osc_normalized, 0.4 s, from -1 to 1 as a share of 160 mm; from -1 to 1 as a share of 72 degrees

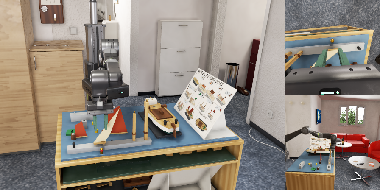R 759 -319 147, -1 1 -100, -26 -97 0, 34. Base. Camera 1787 -701 713, -81 47 -35, 49 87 3

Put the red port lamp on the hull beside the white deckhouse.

[0.006, 0.000, -0.390, 0.000, 0.000, 0.000, 0.39, 0.000, 0.000, 0.000]
